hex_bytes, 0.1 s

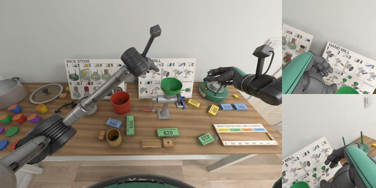R 299 289 388, -59 57 57, 70 1 71, 36, tips 15 21 124, 24 72 126, 6 72 125, -10 40 66, -21 39 60. L 59 275 434, 65 64 40, 58 -8 -81, 26, tips 15 -26 125, 21 -67 126, 4 -67 126, -13 -68 121, -27 -70 110. Base. Head 0 46. Camera 649, 0 72 70, 100 0 0

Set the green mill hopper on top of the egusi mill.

800800800800800800A0180080080080080080080080080080080080080080080080C8047A7800800800BAE800800800800800800800800800800800800800800800800800800800800
